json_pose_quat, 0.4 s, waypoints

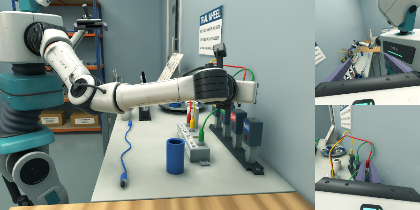R 388 -724 175, 94 27 -23, 27 -96 0, 13. L 349 46 395, -41 -88 -22, -90 43 -5, 128. Camera -242 -1059 306, 66 71 -23, 73 -68 0
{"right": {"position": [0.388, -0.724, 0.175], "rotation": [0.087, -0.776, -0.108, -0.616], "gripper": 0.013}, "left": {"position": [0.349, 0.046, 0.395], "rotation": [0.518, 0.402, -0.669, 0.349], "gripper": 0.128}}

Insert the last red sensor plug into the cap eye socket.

{"right": {"position": [0.389, -0.724, 0.163], "rotation": [0.089, -0.774, -0.107, -0.618], "gripper": 0.000}}
